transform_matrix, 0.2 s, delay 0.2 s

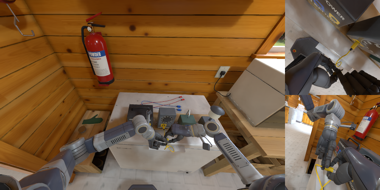R 374 -153 100, -12 47 -88, 41 83 38, 8, tips 15 31 124, 15 63 125, 7 45 62, -10 43 56, -22 42 51. L 362 -137 95, -18 -90 -40, -17 -38 91, 6, tips 15 -36 124, 24 -58 125, 5 -55 126, -10 -42 57, -22 -42 51. Base. Head 0 42. Camera 117 -1 689, 74 0 -67, 0 -100 0
right matrix: -0.902 0.414 -0.121 0.374 0.317 0.826 0.465 -0.153 0.293 0.381 -0.877 0.100; gripper: 0.008; thumb: 0.015 0.031 0.124; index: 0.015 0.063 0.125; middle: 0.007 0.045 0.062; ring: -0.010 0.043 0.056; little: -0.022 0.042 0.051
left matrix: 0.970 -0.167 -0.179 0.362 -0.231 -0.378 -0.897 -0.137 0.082 0.911 -0.405 0.095; gripper: 0.006; thumb: 0.015 -0.036 0.124; index: 0.024 -0.058 0.125; middle: 0.005 -0.055 0.126; ring: -0.010 -0.042 0.057; little: -0.022 -0.042 0.051
base: 0.000 0.000 0.000
head: -0.002 0.733

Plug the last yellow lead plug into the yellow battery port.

right matrix: -0.902 0.415 -0.121 0.374 0.318 0.826 0.465 -0.153 0.292 0.381 -0.877 0.099; gripper: 0.014; thumb: 0.015 0.025 0.124; index: 0.015 0.067 0.125; middle: 0.007 0.043 0.070; ring: -0.010 0.041 0.062; little: -0.022 0.040 0.057
left matrix: 0.970 -0.167 -0.179 0.362 -0.231 -0.378 -0.896 -0.137 0.082 0.910 -0.405 0.095; gripper: 0.000; thumb: 0.017 -0.054 0.118; index: 0.022 -0.047 0.122; middle: 0.005 -0.046 0.120; ring: -0.011 -0.042 0.057
head: 0.000 0.732
